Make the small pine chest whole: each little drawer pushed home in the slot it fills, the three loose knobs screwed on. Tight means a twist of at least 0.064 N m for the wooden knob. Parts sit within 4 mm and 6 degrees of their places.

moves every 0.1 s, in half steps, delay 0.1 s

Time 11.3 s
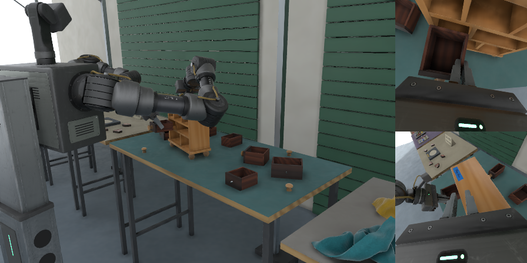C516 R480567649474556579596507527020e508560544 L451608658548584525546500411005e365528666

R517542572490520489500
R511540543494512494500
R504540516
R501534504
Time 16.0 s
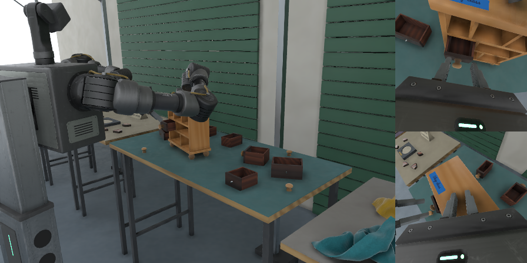C516 R483580666490563577599500513020e501560557 L447599664562572533547500411046e354528672

L515562512501500497500e501550504
L529544517e513534495
L537524521
L547510526
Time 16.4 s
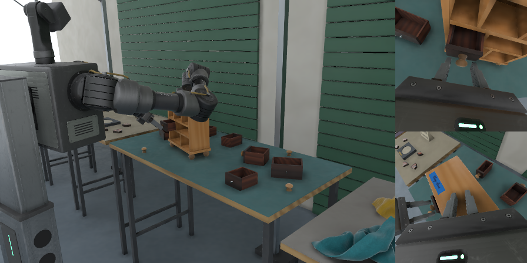C516 R484580666490563577599500513020e501560557 L448610666564569534547500412046e353536673

L552506528
L552504528
L547504526
L540504522
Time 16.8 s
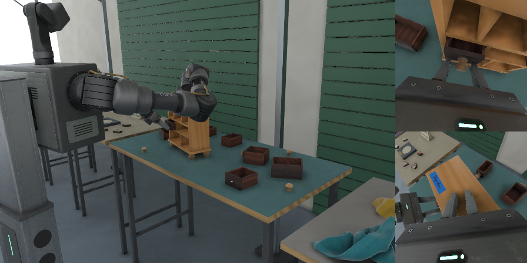C516 R483580666490563577599500513020e501560557 L457611671563570533547500411046e359538670

L531502516
L519502510
hold
L508500506500500500500
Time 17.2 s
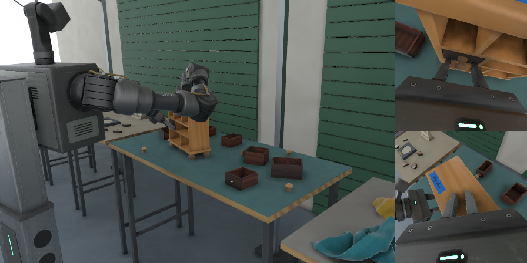C516 R483580666490563577599500513020e501560557 L462612673563570533546500411046e362539669

hold
hold
L496496499
L480492492
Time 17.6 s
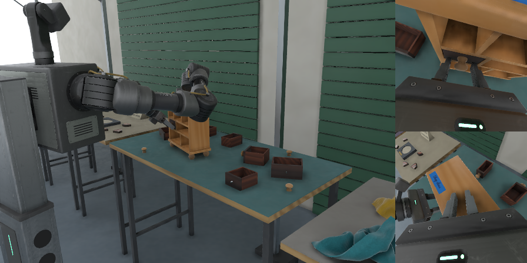C516 R483580666490563577599500513020e501560557 L462612673563570533546500411046e362539668

L460490484
L450488484
L452498502502504499500
L463512532504506499495e452502521
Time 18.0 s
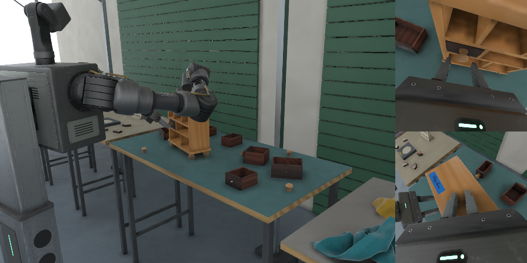C516 R484580666490563577599500513020e501560557 L455609670564570533546500411046e357537671

L470532570502510495500e437518525
L476540598504512492482
L480546616504512488500
L486546622503512484500
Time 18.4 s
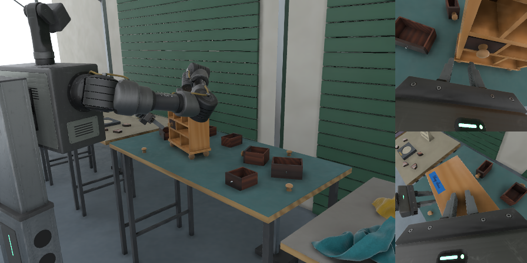C516 R484580666490563577599500513020e501560557 L448614681568567531541501409028e345540675

L489546623502512482500
L492542613505510483500
L499536592506508487500
L508530565506508492497
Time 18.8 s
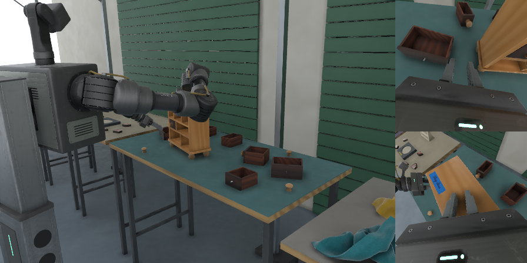C516 R483580666490563577599500513020e501560557 L445622705577558527534499406028e338551676

L522526539502504495497
L526524520
L522514507500500500500
hold
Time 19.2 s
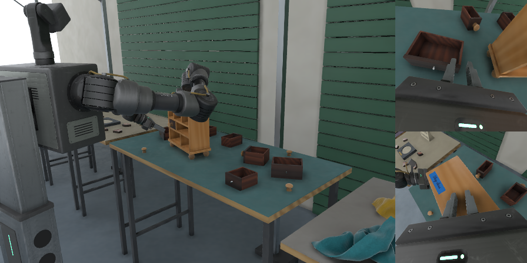C516 R484580666490563577599500513020e501560557 L448627714580554526530500405025e343558674

hold
hold
hold
hold
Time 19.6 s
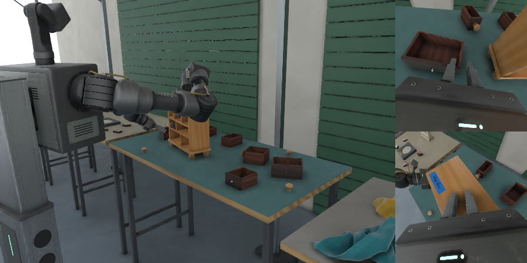C516 R483580666490563577599500513020e501560557 L449628714580554526530500405025e344559674

hold
hold
L503504503
hold
L503506503
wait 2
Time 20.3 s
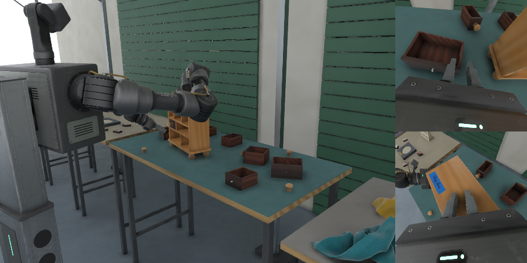C516 R484580666490563577599500513020e501560557 L449628715580554526530500405025e344559673

hold
L512510504
L522518509
L536526511
L539530514
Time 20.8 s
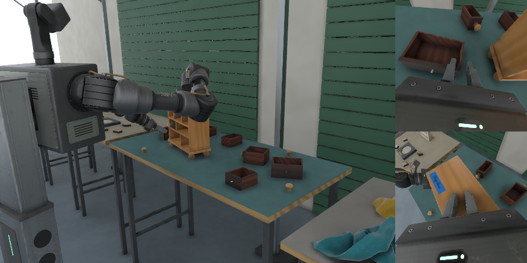C516 R483580666490563577599500513020e501560557 L451629715580554525530500405025e347561672

L536526512
L529522511
L518512508
hold
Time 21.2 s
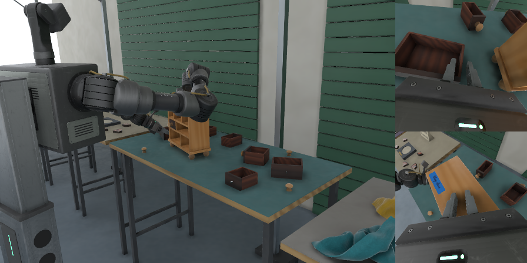C516 R484580666490563577599500513020e501560557 L458634717580555525530500405025e357567666

hold
L501504502500500500475
hold
hold
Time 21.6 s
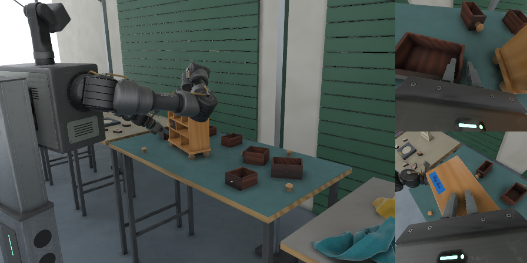C516 R484580666490563577599500513020e501560557 L458635717580554526530500405024e358567665

hold
hold
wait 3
L501488504
L503472501
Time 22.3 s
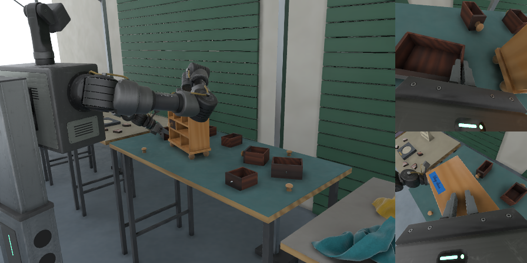C516 R484580666490563577599500513020e501560557 L458635717580554526530500405005e358567665

L501462491500496500500
L499460473498494501500
L488456449500488500500e450446533
L476450426500482500500e440442534
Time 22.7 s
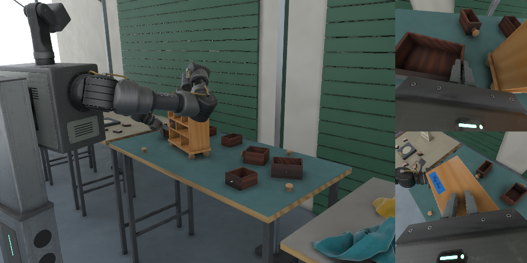C516 R484580666490563577599500513020e501560557 L458627714579555528534500406005e354561669

L459448410500478500500e439448530
L447446406498476501500e439456524
L442448404498476501500e453464517
R503522501496502499500 L445454399500480500500e468470511
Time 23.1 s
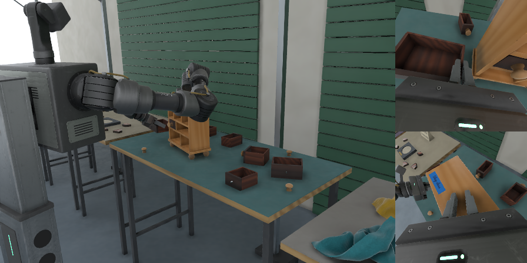C516 R484580666490563577599500513020e501560557 L449616696573555540548500413005e341550676

L461466391500486500500
L478474385
L503482378
L523490375501504502500
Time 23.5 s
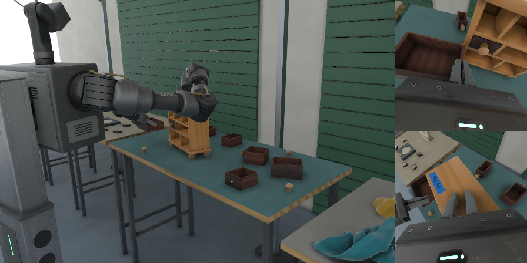C516 R484580666490562577599500512020e501560557 L441608673570554547556500417005e339546677

L543496376501508502500e602510465
L555500381499510503500e611514454
L565500383498510501500e614518444
L570498388500510500500e612520434
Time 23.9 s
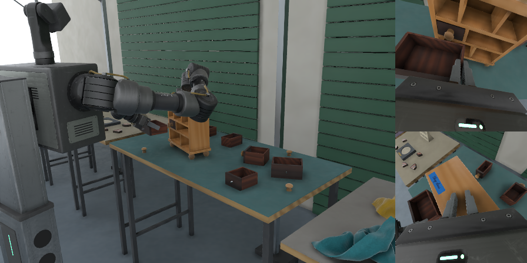C516 R484580666490562577599500512020e501560557 L449607648572555543551500414005e356548671

L574496397500508500500
L573496406500506500500
L563496433
L552498460501502502500
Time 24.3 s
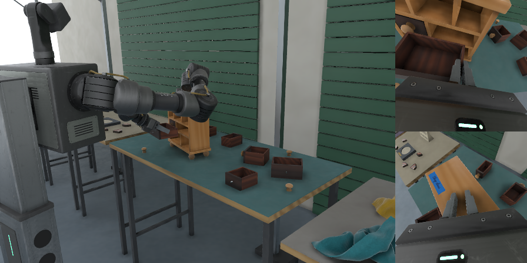C516 R484580666490562578599500512020e501560557 L463605628574554539547500412005e378552657

L541498490
L532500506500502500500
L520502510
L509502507
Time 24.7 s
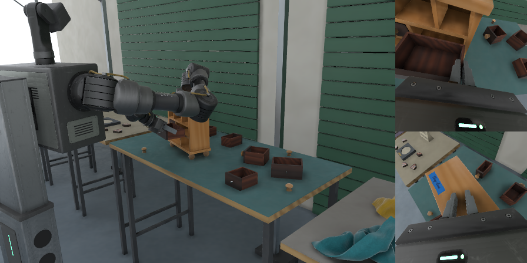C516 R484580666490562578599500512020e501560557 L470605625574555539546500411005e384551651

hold
hold
hold
L508502506
L517502511
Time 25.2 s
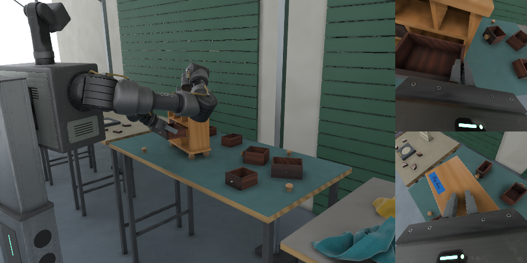C516 R484580666490562578599500512020e501560557 L471605625575554538546500411005e384551652

L524502513
L526502514
L526502514
L524500513
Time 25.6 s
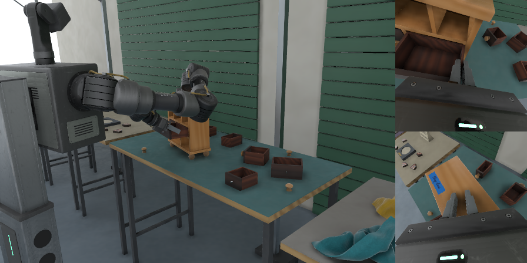C516 R484580666490562578599500512020e501560557 L475605627574555538546500411005e384550651

L517500511
hold
hold
hold
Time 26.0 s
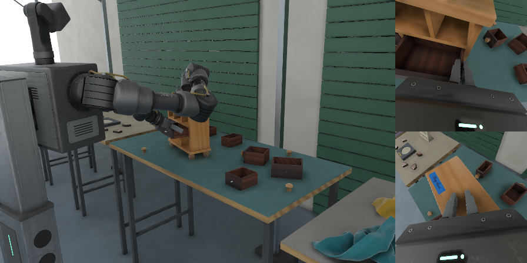C516 R484580666490562577599500512020e501560557 L477605629574555539546500411005e385549651

L516502509
L527502516
L532502518
L532502518500502500513
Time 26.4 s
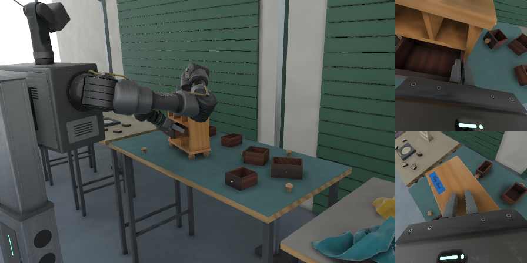C516 R483580666490563577599500512020e501560557 L479605630574555539547500412005e386548650

L524502513
hold
L506502504
L499502503
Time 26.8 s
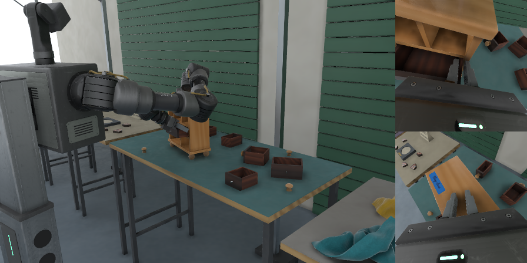C516 R484580666490562578599500512020e501560557 L483605632574555539546500411018e387547649

L488492496500500500500
L477480489
L459468481
L448460478498498501500e494494506
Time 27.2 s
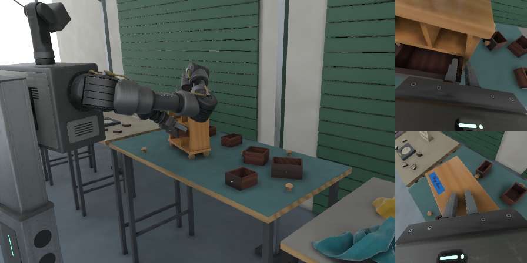C516 R484580666490562578599500512020e501560557 L481603630574555539546500411018e386547650

L441470496e486492514
L440486517
L434504541
L433516550502500499500
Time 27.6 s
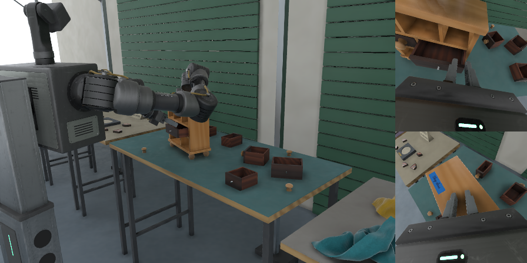C516 R484580666490562578599500512020e501560557 L469597629574555539547500412018e383546654

L448534544
L472550529
L497562520
L516562515
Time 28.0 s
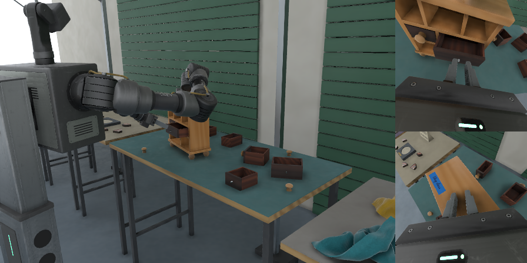C516 R483580666490563577599500512020e501560557 L458602636574554539547500412018e372550662

L532542518
L542520523
L552508528
L555506529
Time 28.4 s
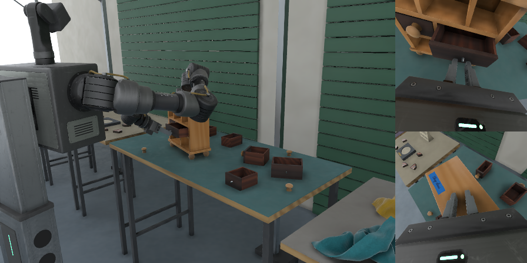C516 R484580666490562578599500512020e501560557 L463611640574554539547500412018e371552662

L558504532
L553504530
L545502524
L535502519
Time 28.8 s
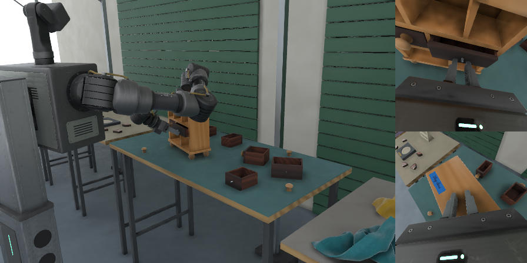C516 R483580666490563577599500512020e501560557 L473612645574554539547500411018e374551660

L522502513
hold
hold
hold
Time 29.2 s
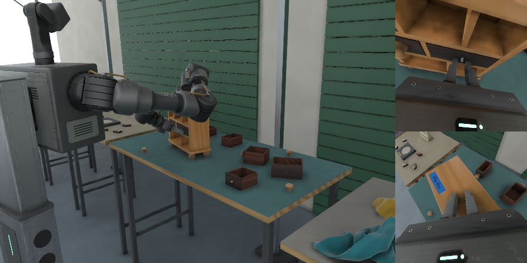C516 R483580666490563577599500512020e501560557 L476612646574554539546500411018e376551659

R504504501 L501498502
R504486501 L493494498
R506464504 L480488490
R510448503502506499500 L467476486498502501500
R527460503506518498500 L468464492499504503500e483474517
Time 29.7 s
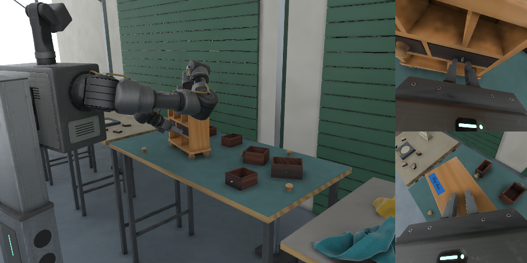C516 R485577666490564576599500512020e501557558 L475611646574555539547500411018e375550660

R551482507509532497500 L477456502498508505500
R587504511515548499500 L487442511496514508500
R615514512518560504500 L490430519495518510500
R631522504519568512500 L490414520494522508500
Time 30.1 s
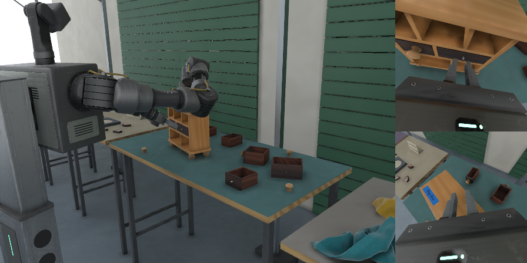C516 R494572668507559580600499492020e502557557 L469602646575557534542500409018e370543664

R631526491517570517503 L492408518496522506500
R630534477513572523500 L497410520495520504500
R628542465510574528500 L508418527494516502500
R617552452506574530500e487524507 L521434535494510502500
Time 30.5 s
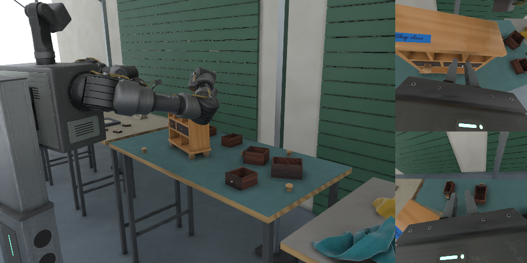C516 R520577667539553575584513448021e502562554 L468584650576562521528499404018e362531668

R602558440502572529500e483524512 L532452542495508504500
R585560429497570529500 L545468543497508503500
R571564419495570527503 L554482544499508503500
R551568412492570526500 L558494537505510502500
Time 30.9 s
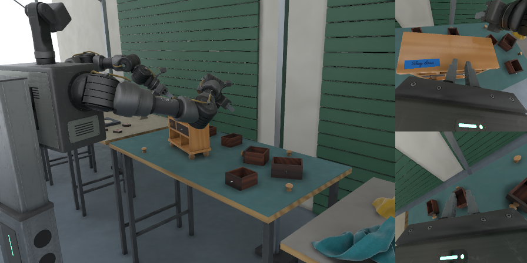C516 R541588655559562552545527415023e499567556 L474574658576564514521496402018e362525668

R537570406489568523500 L552506528507512502500
R524572400485566522500 L540516516506510500500
R514572397482564521500 L522526509
R502572397478560521500 L508530504
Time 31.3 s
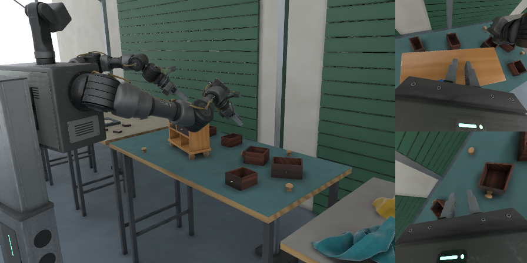C516 R550602637564575518497525403026e495571559 L485574664576565510514499401018e370525663

R495570402473554520500 L503528501502500499500
R494564417474544518500 L500524500
R499554437479530514500 L500522500
R507544459488516508500 L500518500
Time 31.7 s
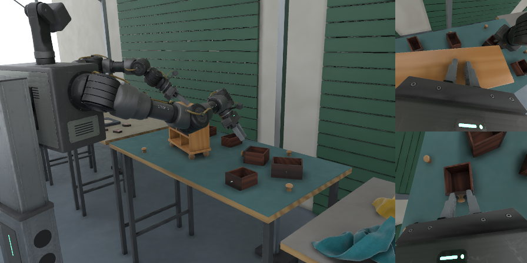C516 R550616618553583483459507409026e492574562 L486580664576564510513500401018e371529663

R513536476 L498518501
R512522492498502501500
hold
hold
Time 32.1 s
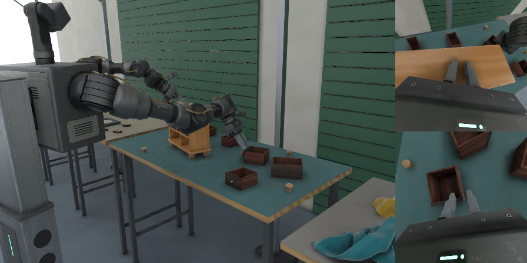C516 R552623611548584474453500412026e492573562 L486580664577563511513500401018e371530663

hold
hold
hold
hold
R503504503
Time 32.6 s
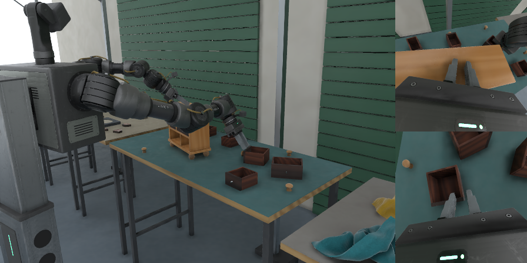C516 R552623612548584474453500412026e492573562 L486580664577563511513500401018e371530663

hold
R503504503
hold
hold
hold
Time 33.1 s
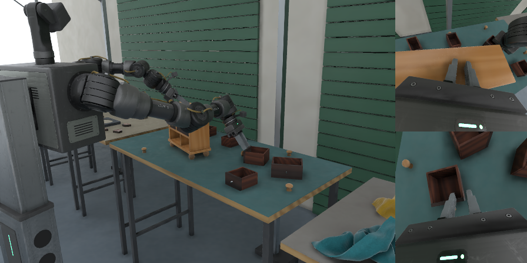C516 R552623612548584474453500412026e492573562 L486580664577563511514500401018e371530663

R506512500501500502500
R512524498
R521534493
R522538490
R522536490
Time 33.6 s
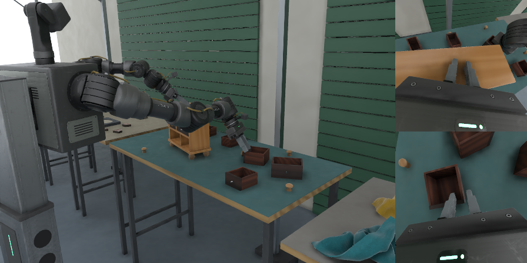C516 R554627611548584474453500412026e493572562 L486580664577563511514500401018e371530663

R517528494
R512516498
hold
hold
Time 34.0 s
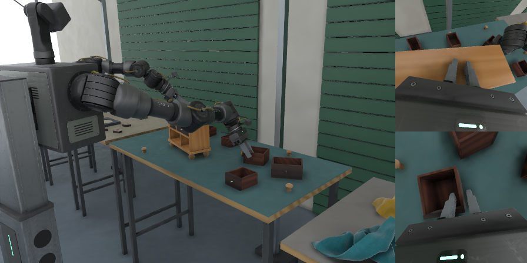C516 R557633609547584474453500412026e493572562 L486580664577563511514500401018e371530663

R501502502500500500474
hold
hold
hold
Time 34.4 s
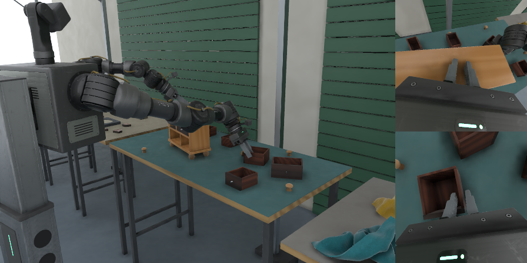C516 R557633609548584475453500412013e493572561 L486580664577563511514500401018e371530663

hold
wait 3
R503486501
R505472502500498500500
R515464501500492500500
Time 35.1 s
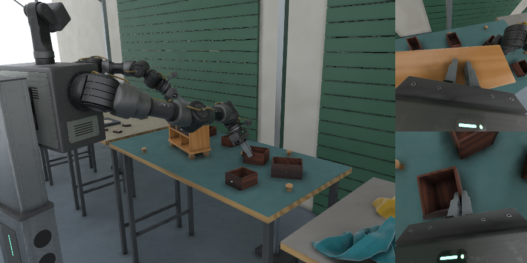C516 R557632609548584474453500412005e493572561 L486580664577563511514500401018e371530663

R525466498500480500500
R542470493500462500500
R556476491500444500500
R553476487500432500500
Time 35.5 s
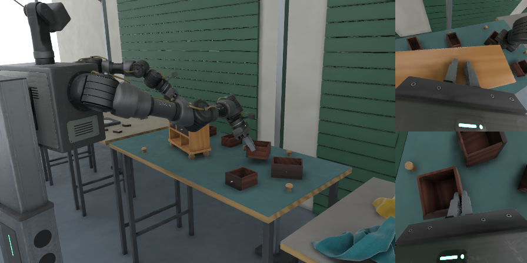C516 R562625609551584482466500406005e497571557 L486580664577563511514500401018e371530663

R539476484500426500500
R514478480500424500500
R487480477500424500500
R455484474501428502500e517534405
